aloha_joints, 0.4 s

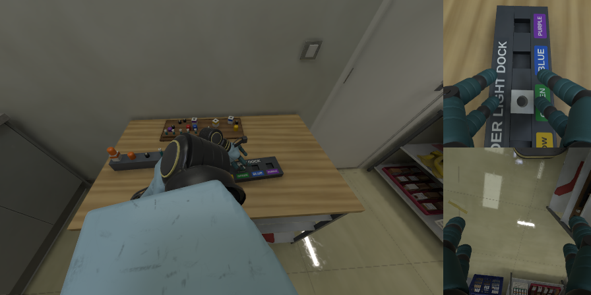R joints 128 50 -117 116 -67 83 149, 411 -182 273, 0 0 -100, 0 100 0, 112, tips 19 -66 131, 19 66 131, -19 66 131, -19 -66 131. L joints -41 3 55 134 61 -76 49, 280 445 83, 63 -7 -77, -11 -99 0, 43, tips 19 30 131, 19 -30 131, -19 -30 131, -19 30 131. Torso joints 719. Base. Head 74 47. Camera 73 76 618, 18 65 -73, 96 -27 0
[-0.708, 0.060, 0.963, 2.335, 1.072, -1.330, 0.862, 0.39, 0.019, 0.030, 0.131, 0.019, -0.030, 0.131, -0.019, -0.030, 0.131, -0.019, 0.030, 0.131, 2.241, 0.866, -2.044, 2.023, -1.166, 1.453, 2.601, 1.00, 0.019, -0.066, 0.131, 0.019, 0.066, 0.131, -0.019, 0.066, 0.131, -0.019, -0.066, 0.131, 0.719, 0.000, 0.000, 0.000, 1.295, 0.825]

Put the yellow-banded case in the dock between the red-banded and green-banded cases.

[-0.618, 0.295, 1.126, 2.102, 1.098, -1.419, 1.004, 0.39, 0.019, 0.030, 0.131, 0.019, -0.030, 0.131, -0.019, -0.030, 0.131, -0.019, 0.030, 0.131, 2.241, 0.867, -2.044, 2.023, -1.166, 1.454, 2.601, 1.00, 0.019, -0.066, 0.131, 0.019, 0.066, 0.131, -0.019, 0.066, 0.131, -0.019, -0.066, 0.131, 0.719, 0.000, 0.000, 0.000, 1.292, 0.824]
